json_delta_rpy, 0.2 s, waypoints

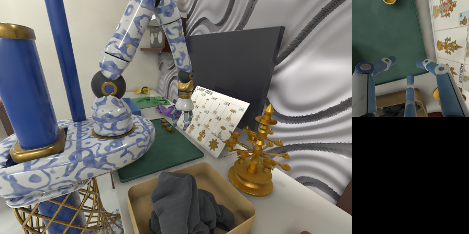R 389 18 906, 1 -1 -100, 66 -75 1, 43, tips 0 -43 147, 20 11 147, -19 11 147. Base. Camera -2 -592 1255, 45 80 -39, 88 -48 4

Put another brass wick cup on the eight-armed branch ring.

{"arm": {"position": {"x": 1.0, "y": 55.8, "z": -20.3}, "rotation": {"roll": 0.5, "pitch": 0.0, "yaw": -19.6}, "thumb": {"thumb_x": 0.0, "thumb_y": 0.1, "thumb_z": 0.0}, "index": {"index_x": -0.1, "index_y": 0.0, "index_z": 0.0}, "middle": {"middle_x": 0.1, "middle_y": -0.1, "middle_z": 0.0}}}
